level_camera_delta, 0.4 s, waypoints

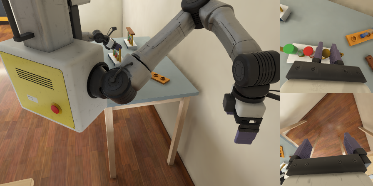R 284 350 359, 15 99 3, -17 6 -98, 94. L -130 528 1297, 77 55 33, 40 0 -92, 23. Base. Camera 658, 3 58 81, 100 -5 0

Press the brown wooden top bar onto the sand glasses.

L497489499500500500515 B500500500
